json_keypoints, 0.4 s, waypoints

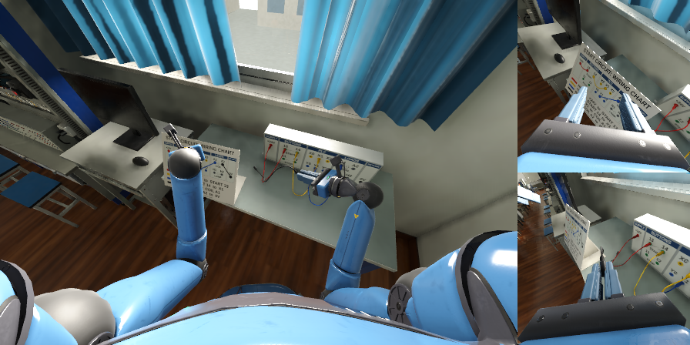R 493 -185 316, 67 60 -44, 67 -74 0, 11. L 575 226 381, 77 28 -57, 34 -94 0, 60. Base. Camera 106 -4 847, 61 -3 -79, -5 -100 0
{"right": {"points": [413.2, -257.6, 368.7, 482.9, -174.0, 316.0, 503.6, -196.8, 316.1]}, "left": {"points": [482.5, 192.3, 450.0, 588.5, 188.2, 381.2, 561.3, 263.3, 381.1]}, "base": [0.0, 0.0, 0.000]}

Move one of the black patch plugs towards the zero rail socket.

{"right": {"points": [369.5, -301.0, 399.1, 437.6, -209.7, 359.9, 452.5, -223.1, 359.8]}, "left": {"points": [481.8, 192.1, 450.4, 587.8, 188.0, 381.6, 560.6, 263.1, 381.5]}, "base": [-0.1, -0.1, 0.000]}
